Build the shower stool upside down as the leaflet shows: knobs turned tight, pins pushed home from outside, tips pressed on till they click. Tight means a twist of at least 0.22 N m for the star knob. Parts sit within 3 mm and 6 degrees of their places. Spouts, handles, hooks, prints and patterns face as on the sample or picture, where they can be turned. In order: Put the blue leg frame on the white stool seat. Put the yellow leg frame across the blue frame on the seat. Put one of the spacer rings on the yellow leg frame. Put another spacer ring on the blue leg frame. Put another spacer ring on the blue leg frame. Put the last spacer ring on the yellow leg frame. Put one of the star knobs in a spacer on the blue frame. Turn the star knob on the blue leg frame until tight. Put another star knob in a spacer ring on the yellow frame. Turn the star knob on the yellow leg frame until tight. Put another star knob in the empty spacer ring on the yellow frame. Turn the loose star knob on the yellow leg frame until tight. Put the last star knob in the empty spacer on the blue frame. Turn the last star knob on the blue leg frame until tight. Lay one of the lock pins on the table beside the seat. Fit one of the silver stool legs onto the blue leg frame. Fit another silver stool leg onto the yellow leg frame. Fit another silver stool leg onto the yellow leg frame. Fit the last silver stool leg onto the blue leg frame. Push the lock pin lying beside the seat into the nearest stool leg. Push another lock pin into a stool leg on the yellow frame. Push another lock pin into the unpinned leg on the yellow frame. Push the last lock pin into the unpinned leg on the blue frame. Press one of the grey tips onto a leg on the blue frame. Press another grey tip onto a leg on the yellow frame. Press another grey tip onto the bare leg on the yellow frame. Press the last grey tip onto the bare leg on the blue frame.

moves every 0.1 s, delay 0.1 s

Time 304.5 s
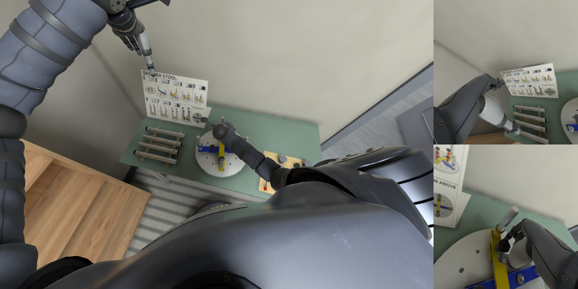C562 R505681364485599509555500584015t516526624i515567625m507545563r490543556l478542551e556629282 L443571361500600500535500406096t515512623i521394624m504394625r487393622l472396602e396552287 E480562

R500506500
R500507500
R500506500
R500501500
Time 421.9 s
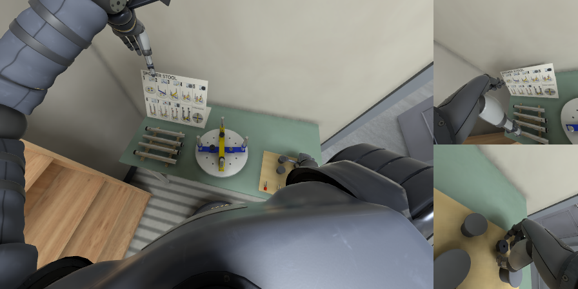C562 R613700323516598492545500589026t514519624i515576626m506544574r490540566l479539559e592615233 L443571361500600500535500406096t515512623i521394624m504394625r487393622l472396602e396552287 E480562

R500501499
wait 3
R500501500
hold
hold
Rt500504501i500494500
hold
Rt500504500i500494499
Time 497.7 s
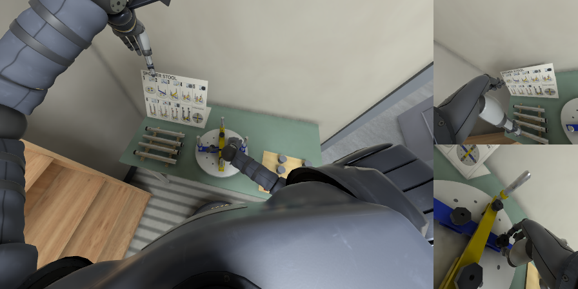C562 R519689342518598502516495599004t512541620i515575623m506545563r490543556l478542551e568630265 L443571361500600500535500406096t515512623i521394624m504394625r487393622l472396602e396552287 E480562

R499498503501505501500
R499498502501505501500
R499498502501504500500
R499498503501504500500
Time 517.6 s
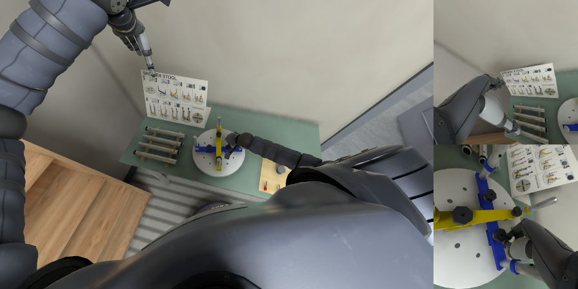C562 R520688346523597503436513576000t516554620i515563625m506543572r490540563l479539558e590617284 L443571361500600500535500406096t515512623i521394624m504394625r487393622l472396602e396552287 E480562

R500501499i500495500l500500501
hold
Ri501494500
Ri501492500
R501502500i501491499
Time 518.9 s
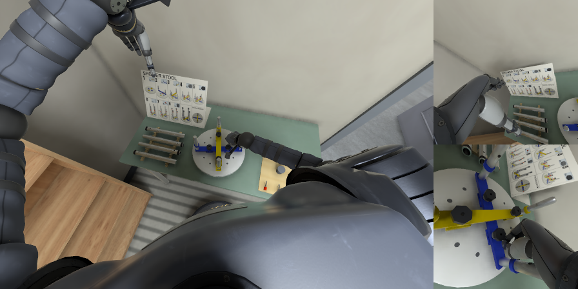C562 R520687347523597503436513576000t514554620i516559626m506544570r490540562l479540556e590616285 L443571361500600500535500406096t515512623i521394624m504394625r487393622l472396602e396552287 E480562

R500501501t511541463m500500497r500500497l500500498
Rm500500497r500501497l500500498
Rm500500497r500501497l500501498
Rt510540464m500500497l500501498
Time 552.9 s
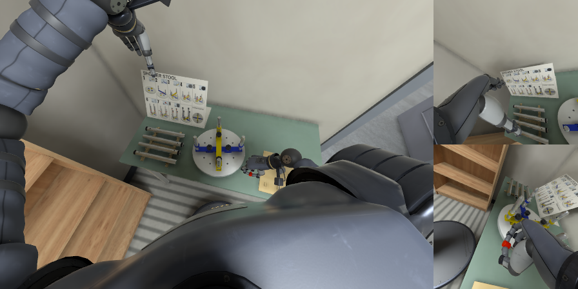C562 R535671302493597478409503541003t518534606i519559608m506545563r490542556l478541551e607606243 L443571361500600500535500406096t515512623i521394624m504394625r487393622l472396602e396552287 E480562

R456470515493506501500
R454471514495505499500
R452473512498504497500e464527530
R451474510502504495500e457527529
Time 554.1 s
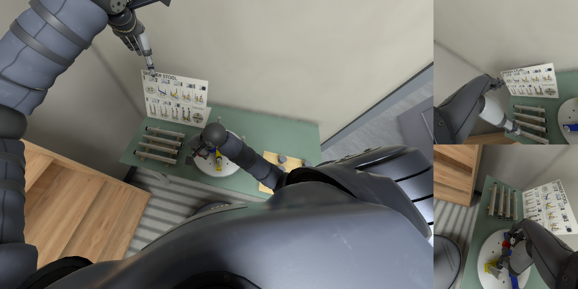C562 R479648314519597488426522564003t518534606i519559608m506545563r490542556l478541551e557629280 L444571361500600500535500406096t515512623i521394624m504394625r487393622l472396602e397552287 E480562

R495551510503508498500e501502491
R484551510504504502500e499501498
R474548510505501505500e496499507
R469546511506499507500e491499506
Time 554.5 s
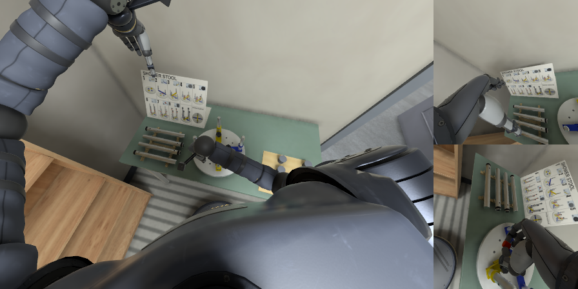C562 R474668318521597491433521572003t517534606i518558608m506545563r490542556l478541551e555629280 L443571361500600500535500406096t515512623i521394624m504394625r487393622l472396602e396552287 E480562

R467544511505497508500
R467543511505497509500
R468543510506497509500
R470544509506497508500
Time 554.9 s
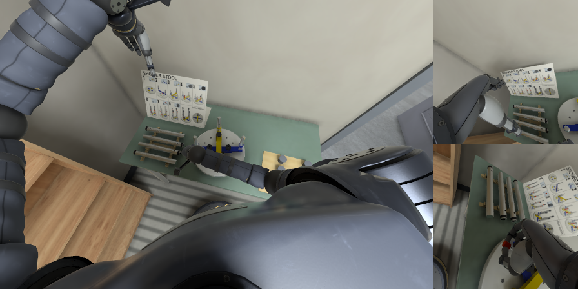C562 R460687323511599499430508570003t517534606i518558608m506545563r490542556l478541551e547629280 L443571361500600500535500406096t515512623i521394624m504394625r487393622l472396602e396552287 E480562

R477541506504498506500
R489535503
R497527501
R500519500
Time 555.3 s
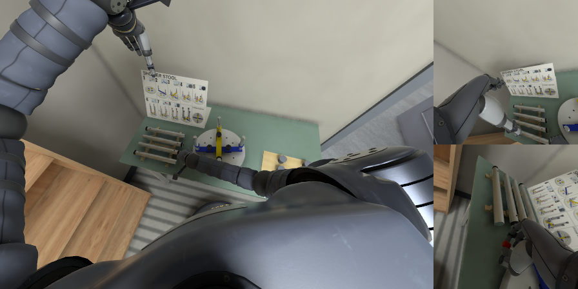C562 R453703326505600503428501569003t517534606i518558608m506545563r490542556l478541551e539629279 L444571361500600500535500406096t515512623i521394624m504394625r487393622l472396602e396552287 E480562

R500511500
hold
hold
hold
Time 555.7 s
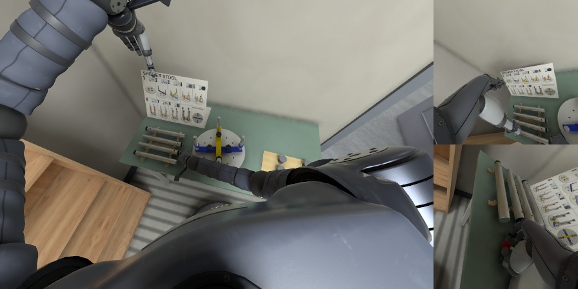C562 R452707326504600503428500569003t517534606i518558608m506545563r490542556l478541551e537629279 L444571361500600500535500406096t515512623i521394624m504394625r487393622l472396602e396552287 E480562

hold
R500502500
hold
hold
hold
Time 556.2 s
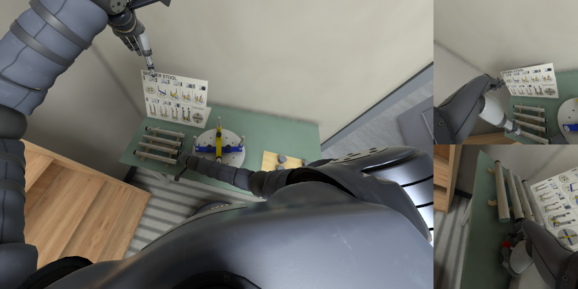C562 R452707326504600503428500569003t517534606i518558607m506545563r490542556l478541551e537629279 L443571361500600500535500406096t515512623i521394624m504394625r487393622l472396602e396552287 E480562

Rt500504499i501495498
Rt500500499i500499500
Rt500499500i500501500
Rt500497500i500503500
Rt500496500i500504499
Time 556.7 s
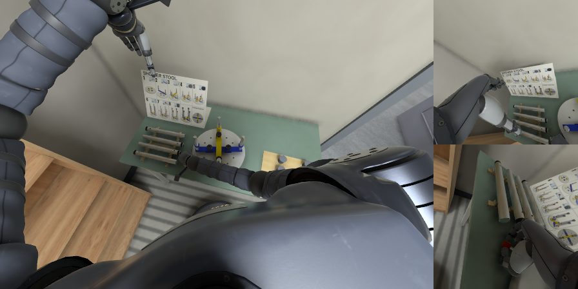C562 R452707326504600503428500569005t517532606i518560608m506545563r490542556l478541551e537629279 L443571361500600500535500406096t515512623i521394624m504394625r487393622l472396602e396552287 E480562

Rt500494500i499507500m500499503r500499502l500499502
Rt500496500m500500506r500497503l501497503
Rt500498500m500500506r500498506l500498505
Ri500502500m500500506r500499504l500499503
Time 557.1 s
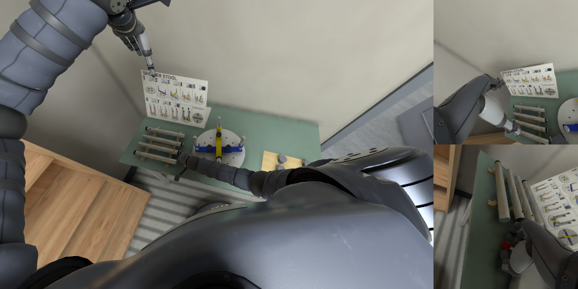C562 R452707326504600503428500569014t517526606i517566607m506544567r490540559l479539553e537629279 L443571361500600500535500406096t515512623i521394624m504394625r487393622l472396602e396552287 E480562

Ri500502500m500500505r500500503l500500502
Rm500499504r500500502l501500502
Ri500500501m500500503r500500502
Rr500500502
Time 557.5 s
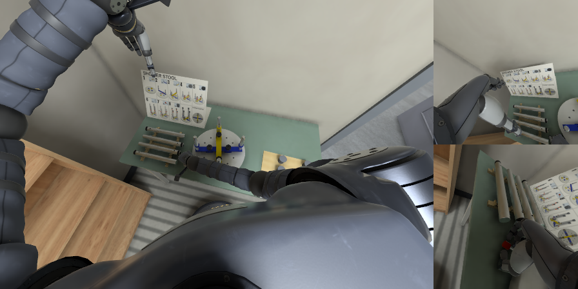C562 R452707326504600503428500569014t517526606i517568607m506543573r490540563l479539557e537629279 L443571361500600500535500406096t515512623i521394624m504394625r487393622l472396602e396552287 E480562

Rr500500502l500500502
Rr500500502
R500495500
R500484500i499500500
R500473500
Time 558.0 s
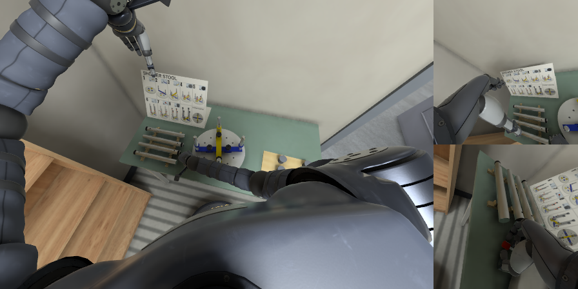C562 R452705326504600503428501569014t517526606i517567608m506544574r490540565l478539559e539629279 L444571361500600500535500406096t515512623i521394624m504394625r487393622l472396602e396552287 E480562

R500467500i500500499
R500460500e513499506
R500454500
R500450500
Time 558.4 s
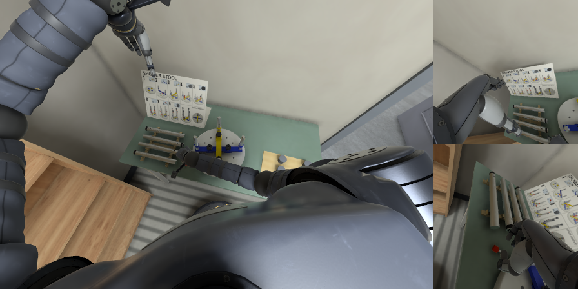C562 R452689326504600504428500569014t517526606i517567607m506544574r490540566l478539559e544629281 L443571361500600500535500406096t515512623i521394624m504394625r487393622l472396602e396552287 E480562

R500449501
R500448500
R500448500
R500449500
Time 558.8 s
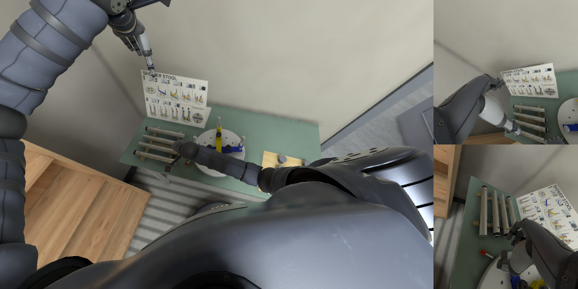C562 R452667326504600504428500569014t517526606i517567607m506544574r490540566l478539559e544628283 L443571361500600500535500406096t515512623i521394624m504394625r487393622l472396602e396552287 E480562

R499450500e495492523
R499457500e497489529
R500468501
R500481500
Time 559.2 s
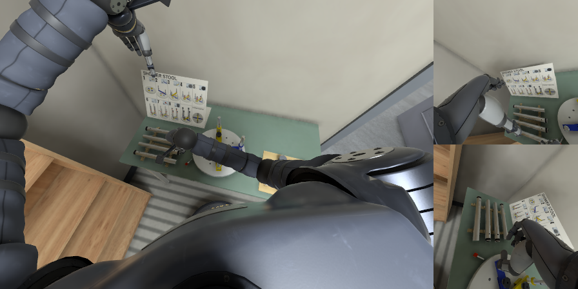C562 R452647326504600504428500569014t517526606i517567607m506544574r490540566l478539559e542625292 L443571361500600500535500406096t515512623i521394624m504394625r487393622l472396602e396552287 E480562

R500492499
R500499500
hold
hold
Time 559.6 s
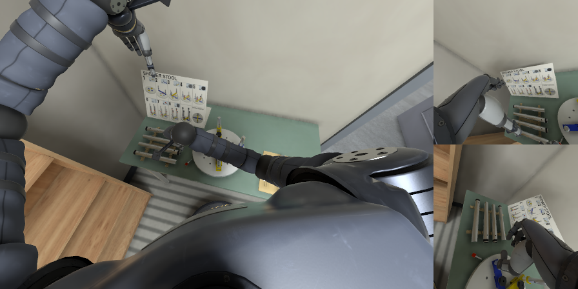C562 R452643326504600503428500569014t517526606i517567607m506544574r490540566l478539559e542625293 L443571361500600500535500406096t515512623i521394624m504394625r487393622l472396602e396552287 E480562

hold
B500500499
B500500493
B500500482
L501501500 B500500467
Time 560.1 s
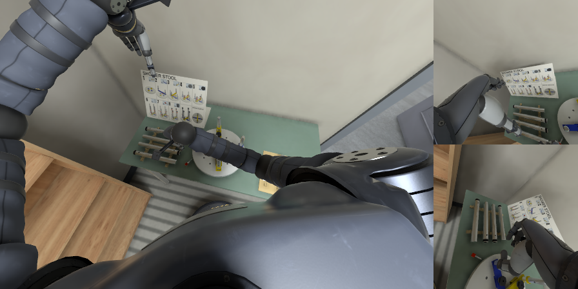C562 R452643326504600503428501569014t517526606i517567607m506544574r490540566l478539559e542625292 L444571361500600500535500406096t515512623i521394624m504394625r487393622l472396602e397552288 E480562

R502501501 L503501501 B500500454
B500500443
L503501501 B500500435
R501501500 B500500429
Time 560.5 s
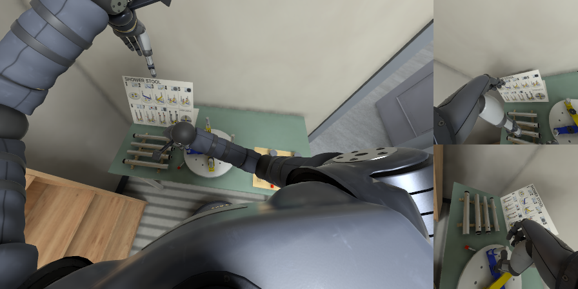C562 R452643326504600503428501569014t517526606i517567607m506544574r490540566l478539559e543625291 L444571361500600500535500406096t515512623i521394624m504394625r487393622l472396602e398552290 E480562

B500500425
B500500424
R501501500 B500500424
B500500428
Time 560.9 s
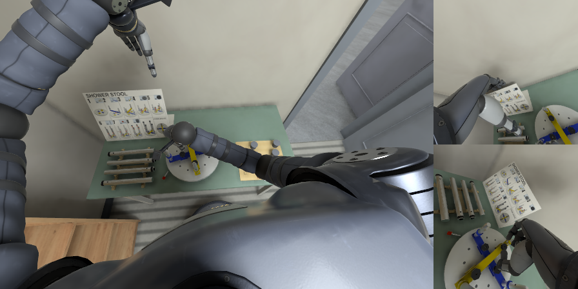C562 R452643326504600503428501569014t517526606i517567607m506544574r490540566l478539559e544625291 L444571362500600500535500406096t515512623i521394624m504394625r487393622l472396602e398552290 E480562

B500500434
B500500442
B500500452
R499501499 B500500464
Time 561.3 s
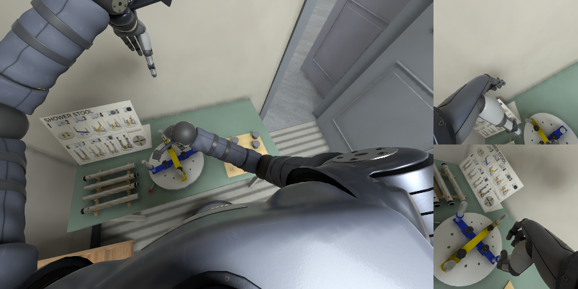C562 R452643326504600503428500569014t517526606i517567607m506544574r490540566l478539559e543625292 L444571362500600500535500406096t515512623i521394624m504394625r487393622l472396602e397552289 E480562

R498501499 L498501499 B500500478
B500500491
R498501499 L497501499
hold
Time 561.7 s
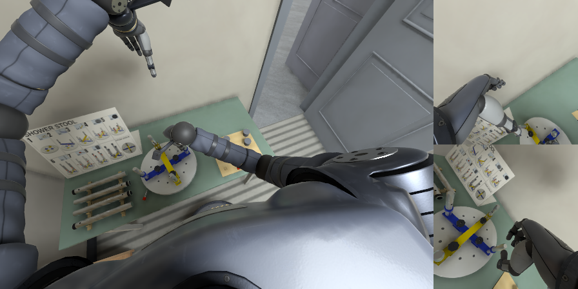C562 R452643326504600503428500569014t517526606i517567607m506544574r490540566l478539559e541625292 L444571361500600500535500406096t515512623i521394624m504394625r487393622l472396602e396552287 E480562

hold
hold
hold
hold
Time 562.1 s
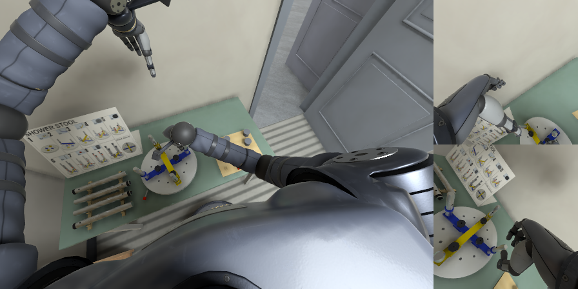C562 R452643326504600503428501569014t517526606i517567607m506544574r490540566l478539559e542625293 L443571361500600500535500406096t515512623i521394624m504394625r487393622l472396602e396552287 E480562

Li501500500r500508501l500501501
Li502500500m501500500r500538496l502520507
Li502500500m502500500r502563471l505552498
Lr502554450l507562471
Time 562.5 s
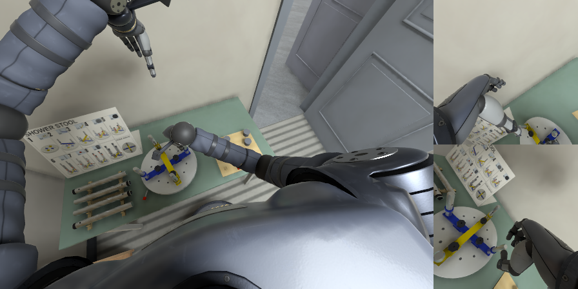C562 R452643326504600503428501569014t517526606i517567607m506544574r490540566l478539559e542625293 L443571361500600500535500406096t515512623i522395624m504394625r487407623l472401605e396552287 E480562

Lr502527451l505541452
Lr501505473
Ll500500485
Lr500499497l501500498
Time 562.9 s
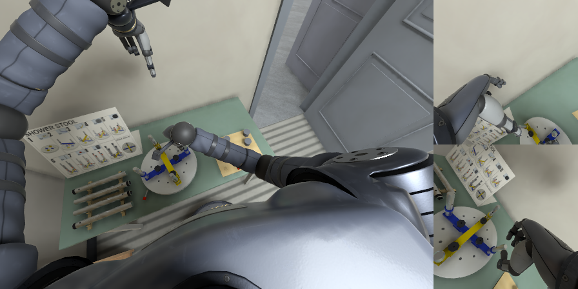C562 R452643326504600503428500569014t517526606i517567607m506544574r490540566l478539559e541625293 L443571361500600500535500406096t515512623i523394624m506394625r490460568l478461563e396552287 E480562

R507499499501499501500 L494504497499501499500t500492501i501511501m500508500l501500497
R521496499502496504500e530499504 L484511492497503496500t500488501i501515501m500512500
R536494499503494507500e552498503 L473519486496504493500t500488501i500513500m500512500
R548492498504492509500 L464524481494505491500t500488500i500511500m500512500l500500499
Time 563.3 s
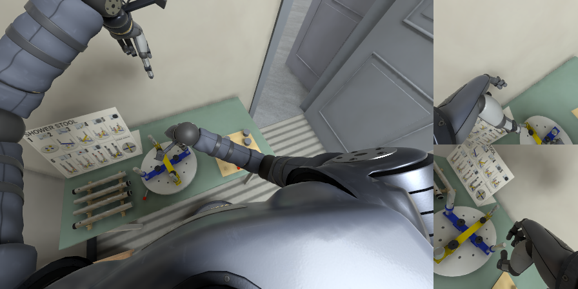C562 R458642326500600506425496566014t517526606i517567607m506544574r490540566l478539559e553624293 L439574359504600497532496405083t515503624i524407625m506403625r490459566l479461560e390556282 E480562

R553490497505490510500 L459527478494505491500t500487500i500512500m500512500
R555490497505490510500 L457527476494504490500t500487500i500513500m500512500
R556490497505490510500 L458528475495503490500t500488500i500512500m500512500
R556490498505490510500 L458528475496501490500t500489500i500505500m500511500
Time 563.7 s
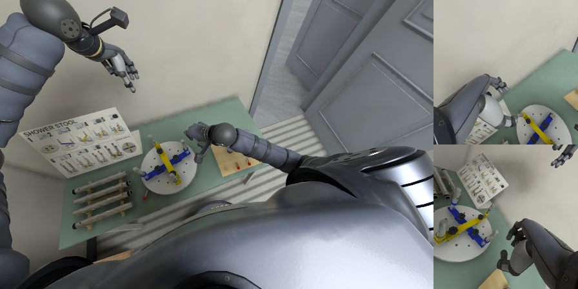C562 R477638325486598511419482556014t517526606i517567607m506544574r490540566l478539559e578620290 L424584351516598489526486404057t515490624i524420625m506416625r490459566l479461560e380563270 E480562

R555490498505490510500 L459528475497498491500t500497500i500504500m500505500
R554491498504490510500 L459527473499494491500t500498500m500504500e478510453
R547492498504491509500 L460527471500492493500t500499500i500502500e480506451
R536494499503494507500 L460527469501490495500t501485497i499507499m500508498r500500498l500500498
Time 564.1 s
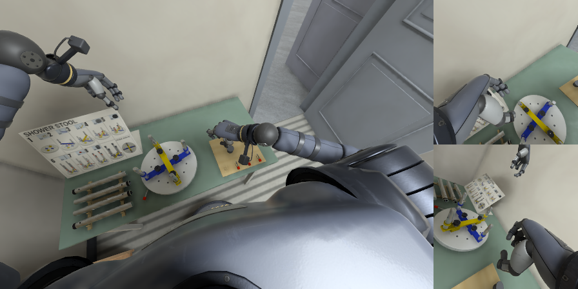C562 R502632325468594515416465540014t517526606i517567607m506544574r490540566l478539559e617588285 L405596338531594487527478406040t515482624i524427625m506426625r490459566l479461560e368570246 E480562

R522497500502496504500 L462527468502491498500t500497500i500502500m500502500r501500500l501500500
R509499500 L463527468502494502500t500501500i500498500m500499500
L465526469501497506500r500500501l500500501
L466527468500499509500
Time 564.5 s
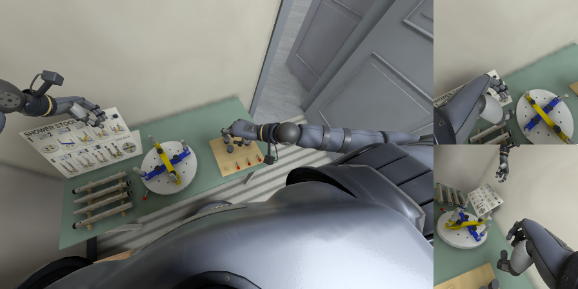C562 R510630324462591515416459535014t517526606i517567607m506544574r490540566l478539559e622577285 L390608324533594493537481409034t515477624i524428625m506428625r491459566l479461559e363570226 E480562

L467526467499501512500
L468526467499503514500
L469526467499504515500
L468527467498505515500
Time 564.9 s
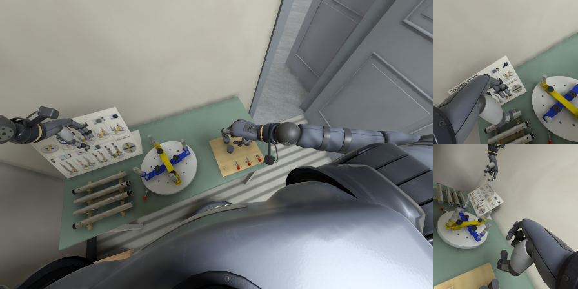C562 R510630324462591515416459535014t517526606i517567607m506544574r490540566l478539559e622577285 L375619310515599492538487408037t515479624i524427625m506427625r490460566l478461560e362565210 E480562

L468528467499505514500
L468528467500504512500
L469529467501502509500
L468529467501501506500
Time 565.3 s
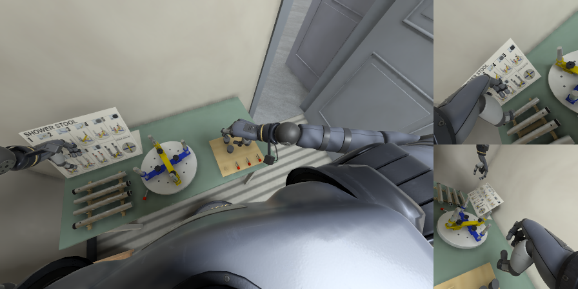C562 R510630324463591515416459535014t517526606i517567607m506544574r490540566l478539559e622577285 L361630296495599490534492406037t515479624i524427625m506427625r490460566l478461560e363557199 E480562

L467530467502500503500
L467530467503499501500
L467531468504498498500
L468531469505497495500
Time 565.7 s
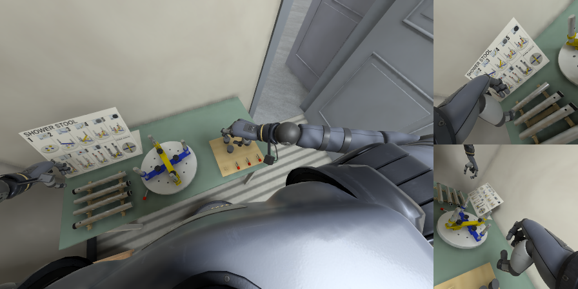C562 R510630324463591515416459535014t517526606i517567607m506544574r490540566l478539559e622577285 L347643282492599494534497406037t515479624i524427625m506427625r490460566l478461560e365552194 E480562

L472527473505497494500
L479520479503498495500
L487512488502498497500
L494506495
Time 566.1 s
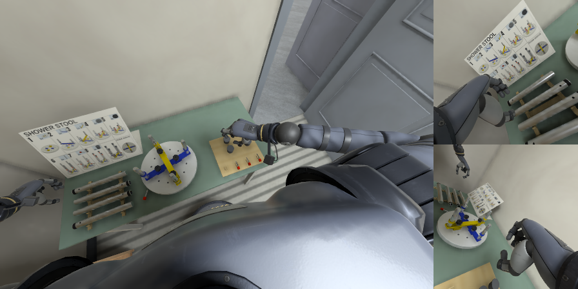C562 R510630324463591516416459535014t517526606i517567607m506544574r490540566l478539559e622577285 L337653271500600499538499407037t515479624i524427625m506427625r490460566l478461560e365552193 E480562

hold
hold
hold
R500501500
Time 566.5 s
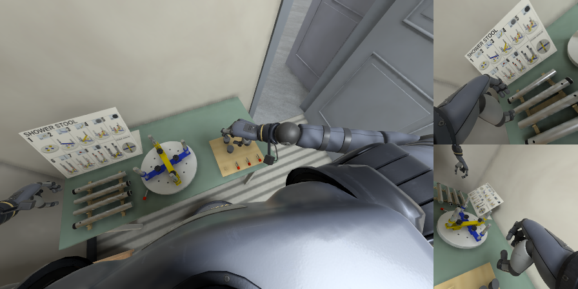C562 R510630324463591515416459535014t517526606i517567607m506544574r490540566l478539559e622577285 L336653271500600500538500408037t515479624i524427625m506427625r490460566l478461560e365552193 E480562

hold
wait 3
L501502500
hold
hold
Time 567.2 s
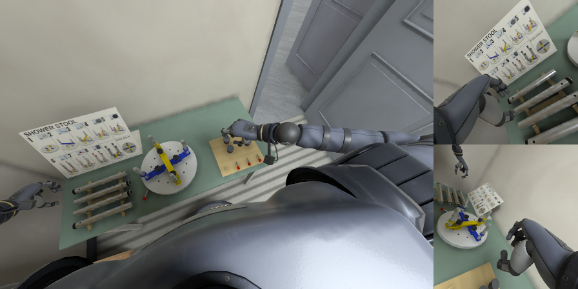C562 R510630324463591515416459535014t517526606i517567607m506544574r490540566l478539559e622577285 L336653271500600500538500408037t515479624i524427625m506427625r490460566l478461560e365552193 E480562

L500501500
hold
L500502501
L500511508
L499522516
L499530522
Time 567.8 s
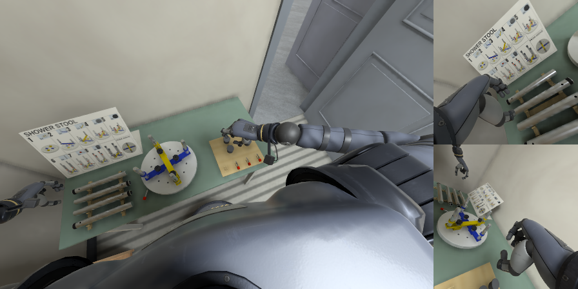C562 R510630325462591516416459535014t517526606i517567607m506544574r490540566l478539559e622577285 L336656273500600500538500408037t515479624i524427625m506427625r490460566l478461560e364554194 E480562

L498534524
L499536525e501536526
L499536526501499501500e503534528
L498535527e506533529
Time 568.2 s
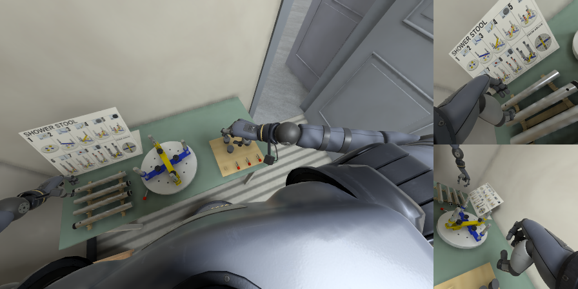C562 R510630324463591516416459535014t517526606i517567607m506544574r490540566l478539559e622577285 L336671283501600500538500408037t515479624i524427625m506427625r490460566l478461560e365569203 E480562

L499536524
L498536521
L498536516
L498532510
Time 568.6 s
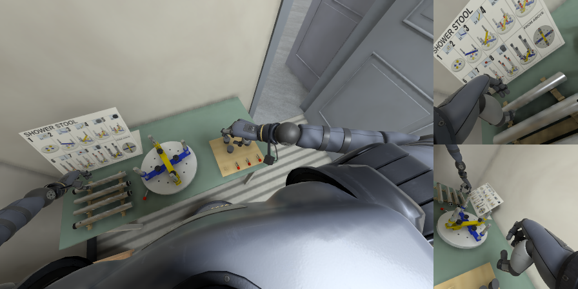C562 R510631324463591515416460535014t517526606i517567607m506544574r490540566l478539559e622577285 L335687294500600500539500408037t515479624i524427625m506427625r490460566l478461560e369586218 E480562

L499528503
L499524500
L499521499
L500514499
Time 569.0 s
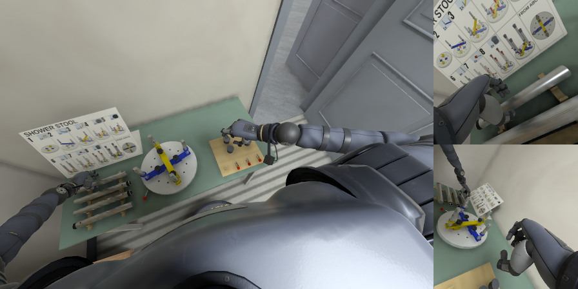C562 R510631324463591515416459535014t517526606i517567607m506544574r490540566l478539559e622577285 L335697295500600500539500408037t515479624i524427625m506427625r490460566l478461560e374595222 E480562

hold
hold
hold
hold
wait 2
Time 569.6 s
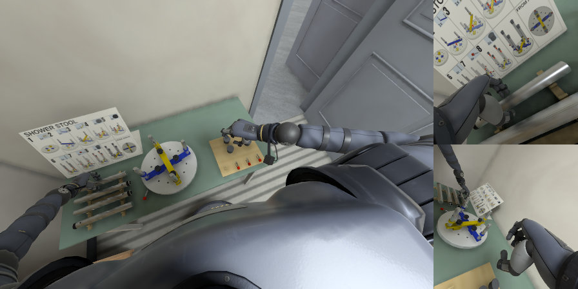C562 R510631324463591515416459535014t517526606i517567607m506544574r490540566l478539559e622577285 L335699295500600500539501408037t515479624i524427625m506427625r490460566l478461560e377599223 E480562

Lt500495500i500505500m500504500
hold
Lm500504500
Lt500496500i500505500m500504500
Lm500504500
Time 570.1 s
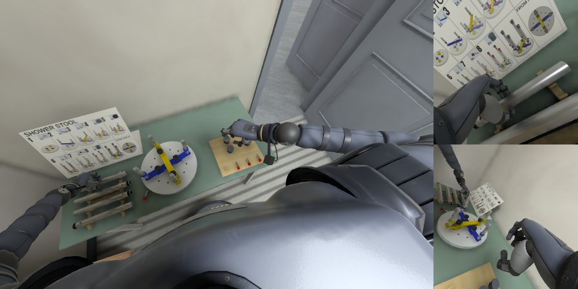C562 R510631324463591515416459535014t517526606i517567607m506544574r490540566l478539559e622577285 L335699295500600500539501408027t515474624i524432625m506432625r490460566l478461560e377598223 E480562

Lt500497500i500505500m500504500
Lt500499500i500501500m501500500
Lt501488497i499505498m500504498r500500499l501500499
Lt502478493i499509497m500508496r500500497l501500497
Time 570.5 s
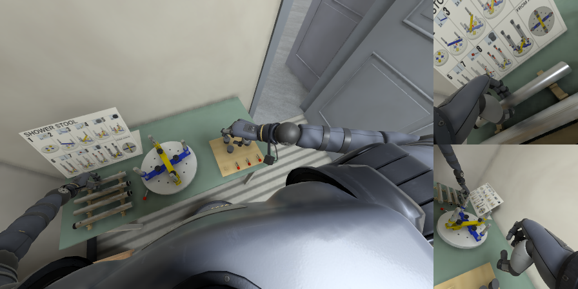C562 R510631324463591515416459535014t517526606i517567607m506544574r490540566l478539559e622577285 L335699295500600500539501408025t515474624i524434625m506434625r490460566l479461559e377598223 E480562

Lt503471490i498513496m499512495
Lt503473490r500500497l501500497
Li498514495m499513495r500500497l501500497
hold
Lr500500497l500500498
